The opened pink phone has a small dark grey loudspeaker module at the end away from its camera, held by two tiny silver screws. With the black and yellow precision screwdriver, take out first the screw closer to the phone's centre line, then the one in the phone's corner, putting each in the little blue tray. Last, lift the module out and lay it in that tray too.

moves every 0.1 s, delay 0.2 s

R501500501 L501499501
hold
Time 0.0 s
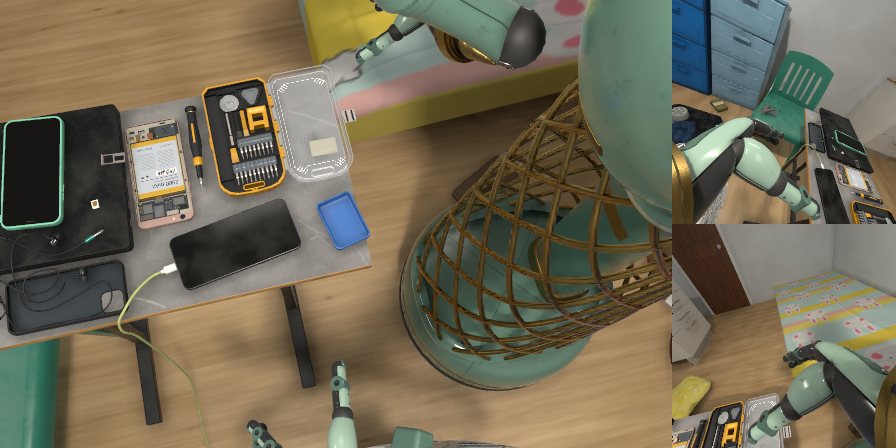C573 R513670357420560500522529593081t513490603i520589604m505590605e508602336 L494664252462545581578468554080t513510603i518411604m503411605e545587223

Ri501500500
Rm501500500
Ri502500500m502500500
L501500502
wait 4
R500501501
R496502499499498499500
R488503496499495498500
R480504493498491496500e495487512
R472503490498486495500e492482519
R464500488498481496500e493478521
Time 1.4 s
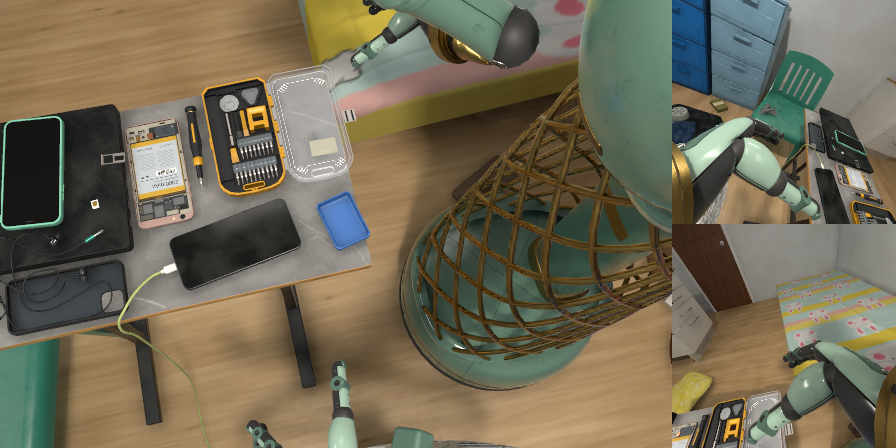C573 R509671355422562495518529594081t513490603i520589604m505590605e507599338 L494664251462545581578468554080t513510603i518411604m503411605e545587223

R457496485499476497500e495475523
R452489483502471498500e497472528
R449480483505467501500e500470532
R449472485509463505500e503470534
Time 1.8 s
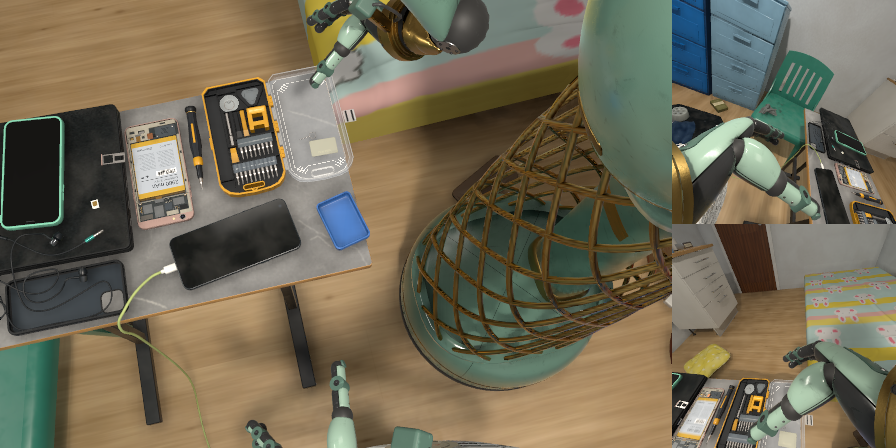C573 R492671348431567471490530595081t513490603i520589604m505590605e504588349 L494664252462545581578468554080t513510603i518411604m503411605e545587223

R452465488514460509500e507471535
R457460492518459512500e511473535
R463457498523461515500e514476536
R470457503526464518500e515481535
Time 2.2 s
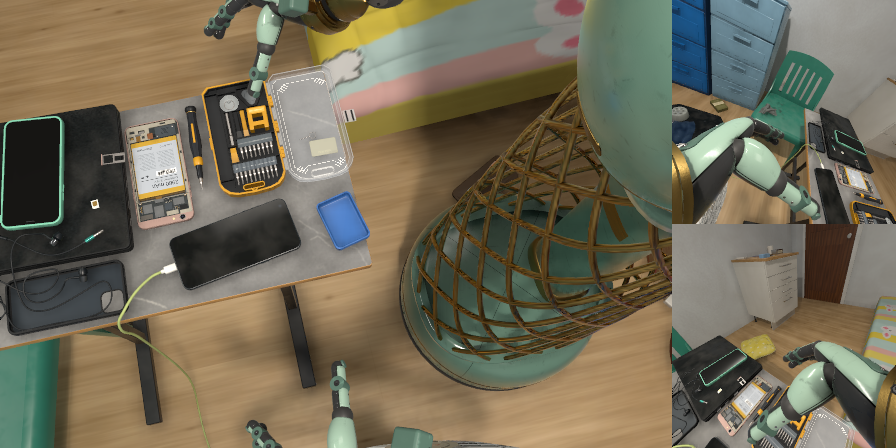C573 R470658341450569449437512577081t513490603i520589604m505590605e507574364 L494664252462545581578468554080t513510603i518411604m503411605e545587223

R476460507528467519500e516485532
R482464510529471519500e516490528
R487470512527476518500e515493524
R491475512524481516500e513497520
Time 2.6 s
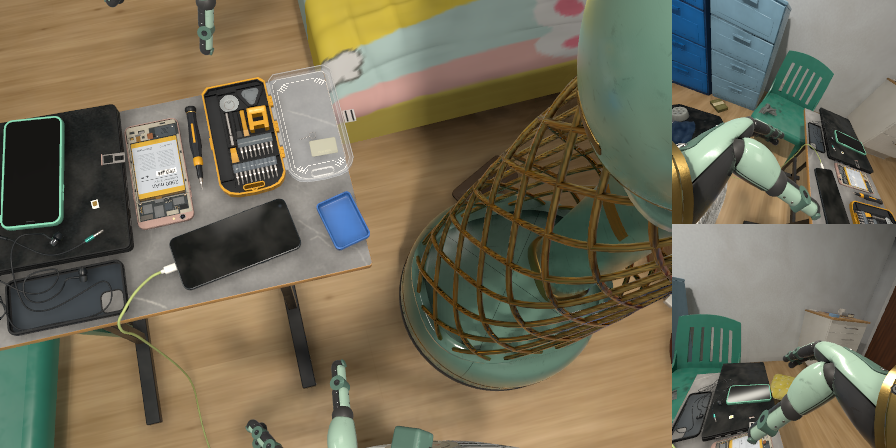C573 R458640343458578455410468530081t513490603i520589604m505590605e515567378 L494664252462545581578468554080t513510603i518411604m503411605e545587223

R494481511521486514500e510499516
R497487509516490510500e507500511
R499492505509494506500e503501505
R500496502503498503500e500502501
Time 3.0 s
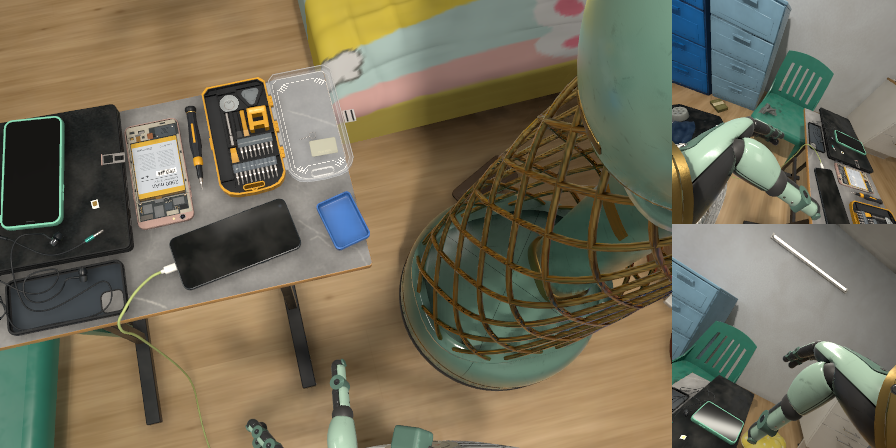C573 R453630348450581471417445490081t513490603i520589604m505590605e521565386 L494663252462545581578468554080t513510603i518411604m503411605e545587223

hold
hold
hold
hold
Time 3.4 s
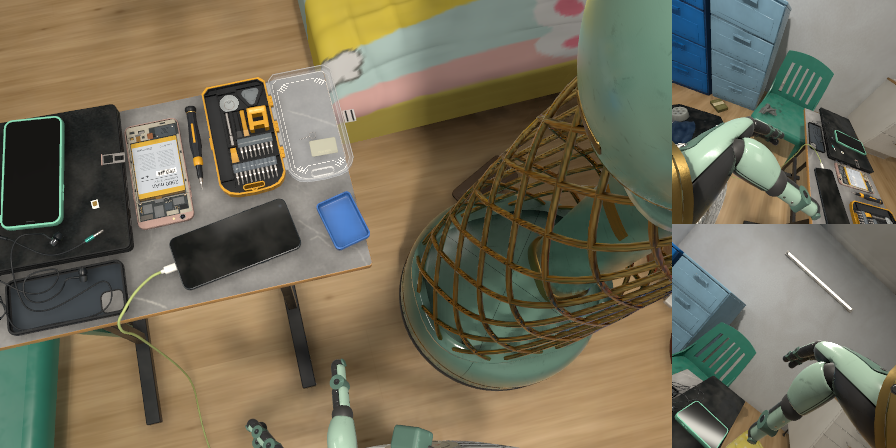C573 R453629349448581473420443484081t513490603i520589604m505590605e521565387 L494664252462545581578468554080t513510603i518411604m503411605e545587223

hold
R503499501
hold
hold
R501500500
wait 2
R502501500 L501499500
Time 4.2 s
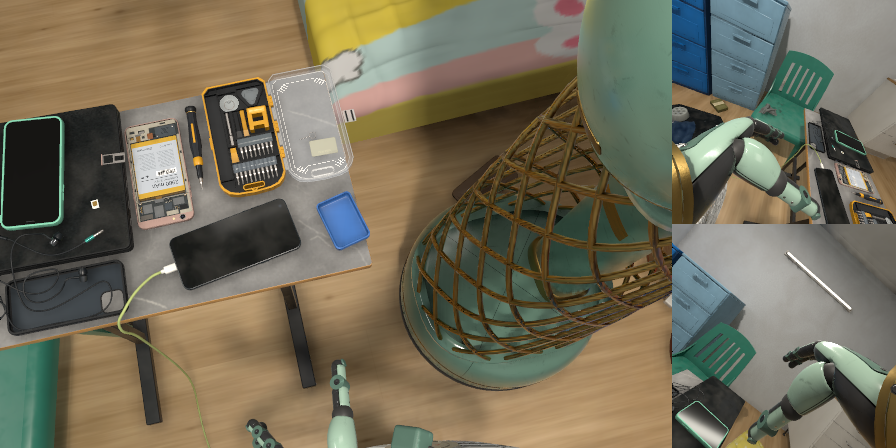C573 R453629349448581473420443484081t513490603i520589604m505590605e522565387 L494664252462545581578468554080t513510603i518411604m503411605e545587223

R502503500
R501504500e498506498 Le500501500
R501506500e499508498 Le501502500
R501508500e499510498 Le502502500
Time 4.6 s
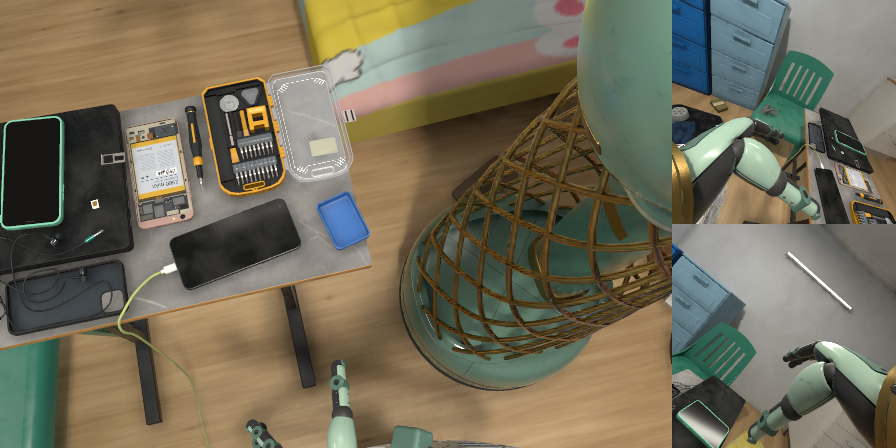C573 R453630349448581473420443484081t513490603i520589604m505590605e521566387 L494663252462545581578468554080t513510603i518411604m503411605e545587223

R502509501e498511499 Le502502500
R502510501e498512499 Le503502500
R501512500e498514498 Le503502501
R501514500e498516498 Le504502501
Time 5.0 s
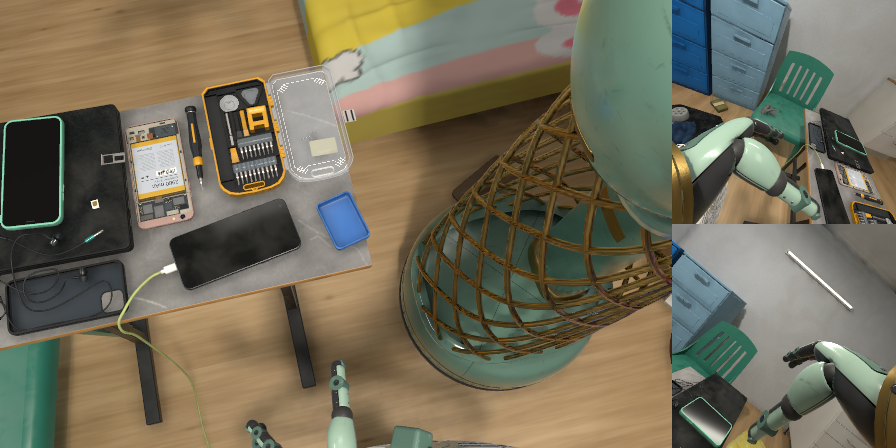C573 R453634349448581473420443484081t513490603i520589604m505590605e521570387 L494663252462545581578468554080t513510603i518411604m503411605e547588223

R501515500e498517499 Le505503501
R501516500e498518499 Le506503501
R502518500e498519498 Le507504501
R502519500e498520498 Le508504502
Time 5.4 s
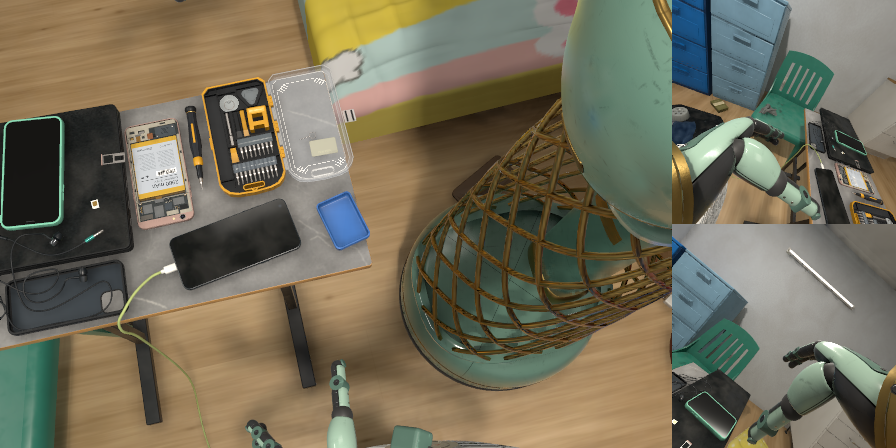C573 R453641349448581473420443484081t513490603i520589604m505590605e521577387 L494663252462545581578468554080t513510603i518411604m503411605e550588223

R501519500e498521499 Le509505502
R501520501e498522499 L501499501e509505502
R501521501e497522499 Le510506502
R501522500e497522498 Le510507502
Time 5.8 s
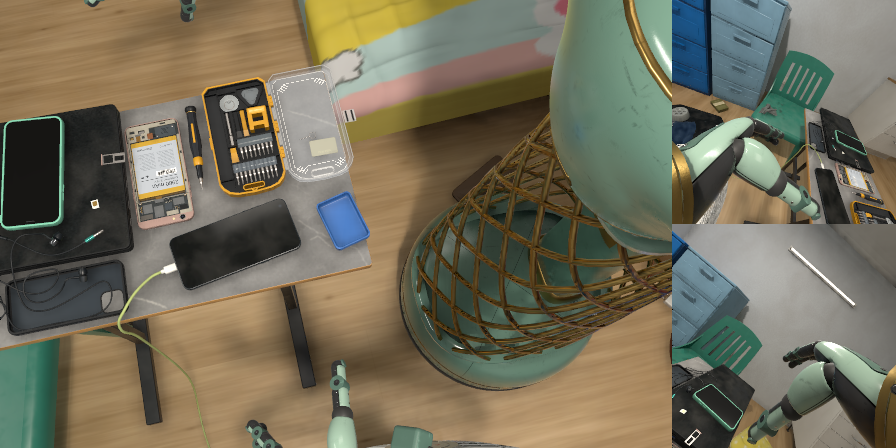C573 R453650349448581473420443484081t513490603i520589604m505590605e521586387 L494663252462545581578468554080t513510603i518411604m503411605e554590224

R502522500e497522498 Le510508502
R502522500e497522499 Le511508502
R501521500e497522499 Le511509502
R501519500e498520499 Le511510502
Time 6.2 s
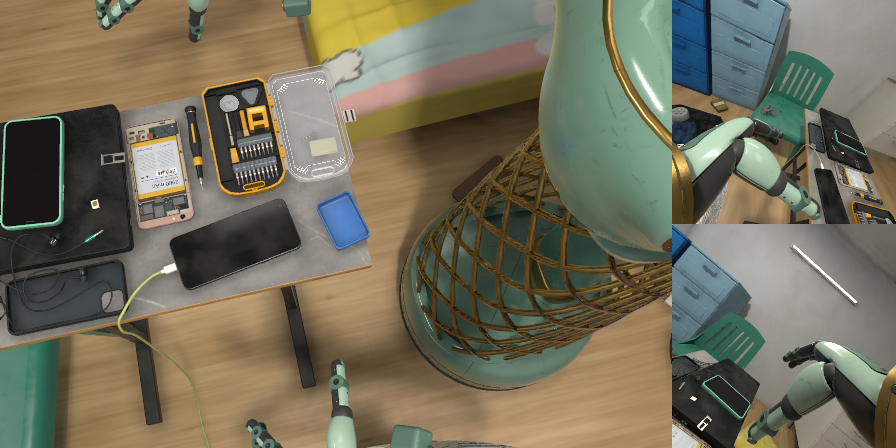C573 R453661349448581473420443484081t513490603i520589604m505590605e521596387 L494663252462545581578468554080t513510603i518411604m503411605e559593225

R501518500e499520499 Le511511502
R501519500e499520499 Le512512501
R501519500e499520498 Le512513501
R501519500e499520498 Le511513503
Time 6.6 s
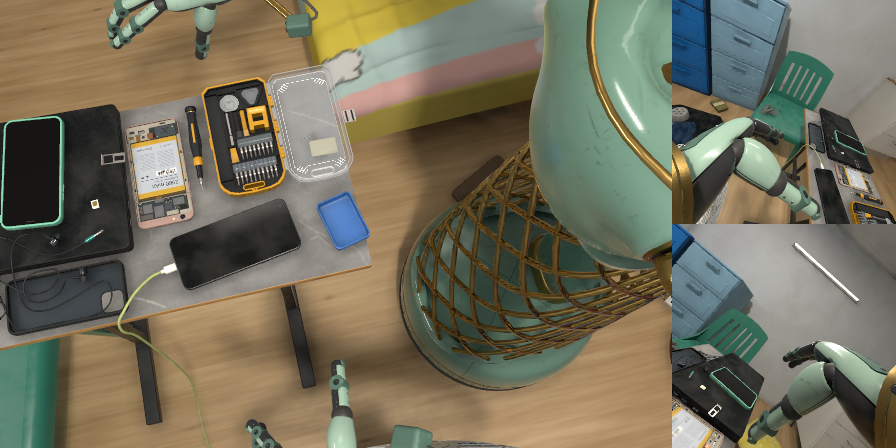C573 R453669349448581473420443484081t513490603i520589604m505590605e521605387 L494663252462545581578468554080t513510603i518411604m503411605e565597226

R501519500e499521499 Le509512506
R501519500e499521499 Le505509511
R501518500e500520499 Le502506515
R501517501e500519499 Le500506518
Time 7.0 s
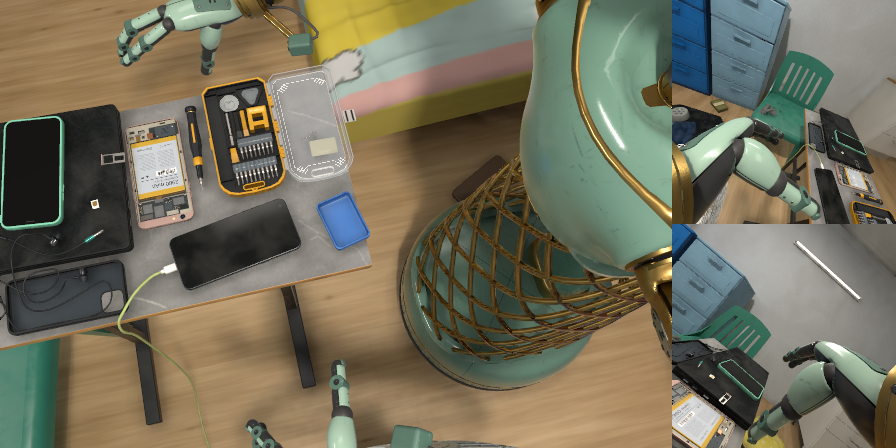C573 R453678349448581473420443484081t513490603i520589604m505590605e521614387 L494663252462545581578468554080t513510603i518411604m503411605e570601229

R501516501e501518499 L501501500e500506518
R502514500e500516499 Le499506515
R502513500e499514499 Le499506512
R501512500e498513499 Le499506510
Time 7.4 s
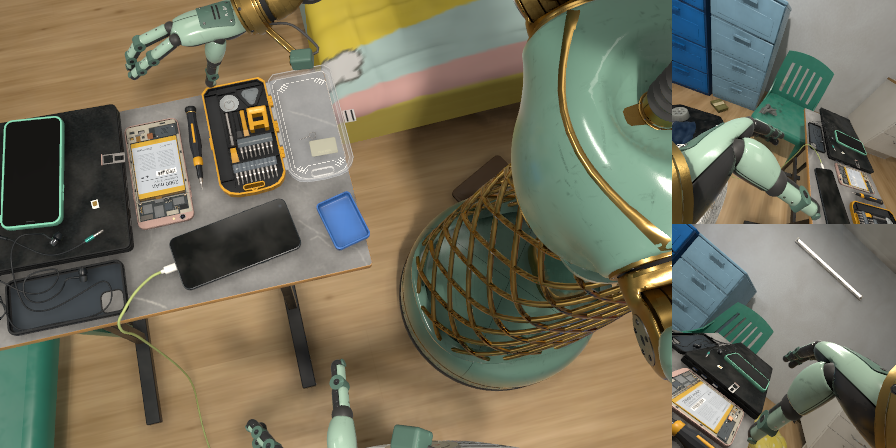C573 R453685349448581473420443484081t513490603i520589604m505590605e522621387 L494663252462545581578468554080t513510603i518411604m503411605e572604236

R501510500e498512499 Le499505508
R501508500e498509499 Le499505507
R501506500e498508499
R501505500e498506499
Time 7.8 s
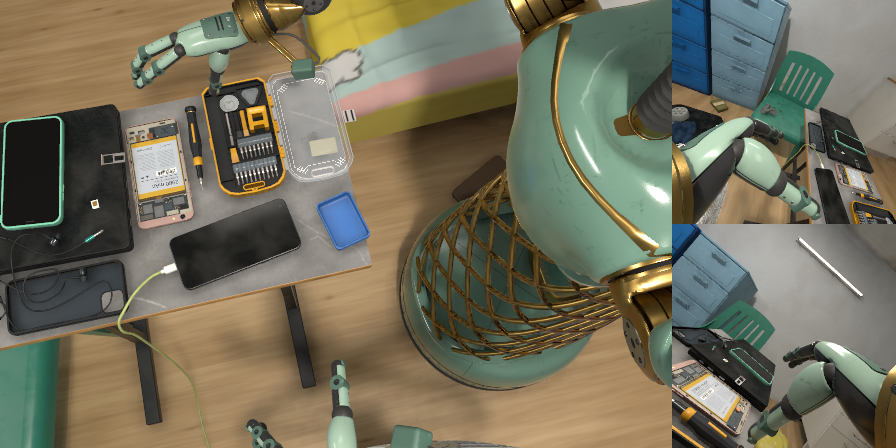C573 R453690349448581473420443484081t513490603i520589604m505590605e521626387 L494663252462545581578468554080t513510603i518411604m503411605e572606241

R501503500e498505499 L502501500
Re499503499
R501500500
hold
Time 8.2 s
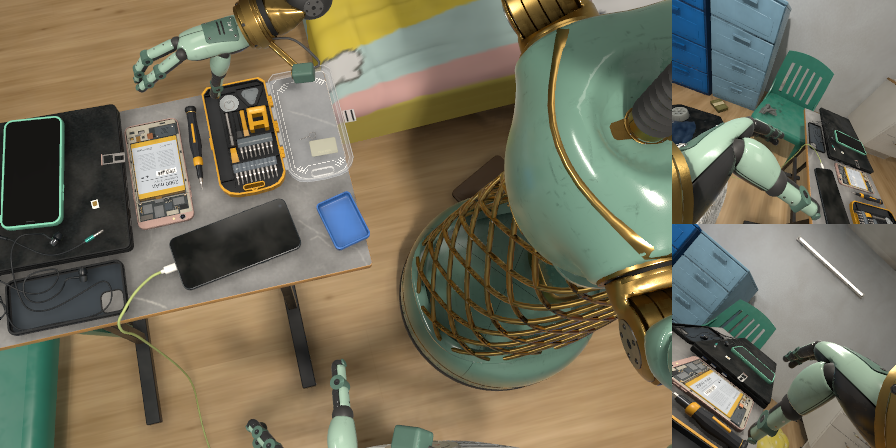C573 R453691349448581473420443484081t513490603i520589604m505590605e522627387 L494663252462545581578468554080t513510603i518411604m503411605e573607242

hold
R500502500501500496500t500507501i500490501m500493500
R500504500502500493500t500511501i500485501m500488500
R500504499503500491500t500513501i500487500m500488500
R500504499503500489500t500512500i500489500m500488500
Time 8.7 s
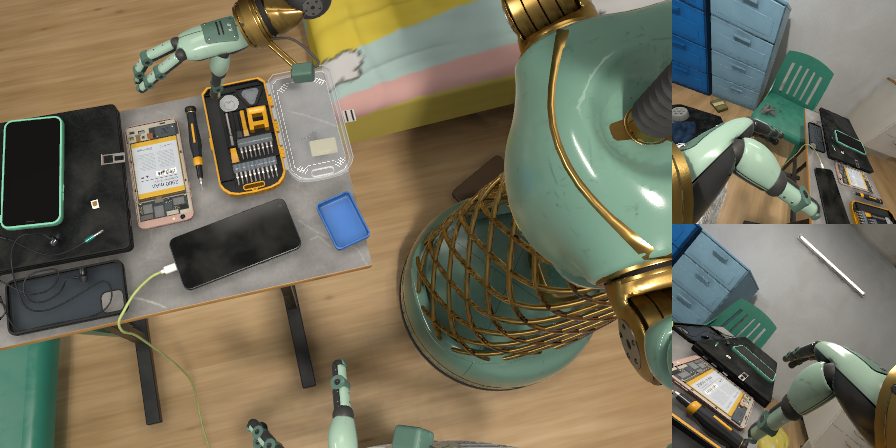C573 R453692349451583474417446484078t513493604i520583605m505586605e522626385 L494663252462545581578468554080t513510603i518411604m503411605e573607242

R500505500503500489500t500512500i500488500m500488500
R500505500503500489500t500512500i500488500m500488500 L501500500
R499505500503500489500t500512500i500488500m500488500
R499504500503500489500t500511500i500489500m500488500
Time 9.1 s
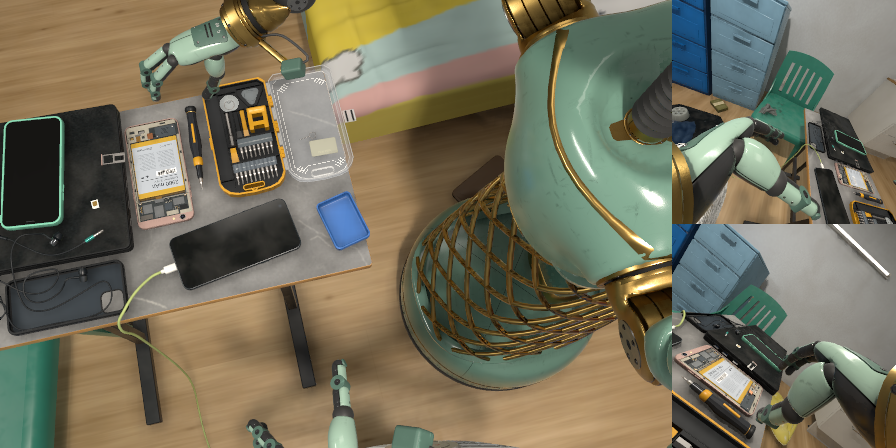C573 R453694349465591478410461482047t513509605i520567605m505570605e521623381 L494663252462545581578468554080t513510603i518411604m503411605e573607242

R500505500503500489500t500510500i500495500m500489500
R500505499503500489500t500503500i500496500m500495500
R499505499503500489500t500504500m500496500
R499505500502500489500t500504499i500497499m500497499
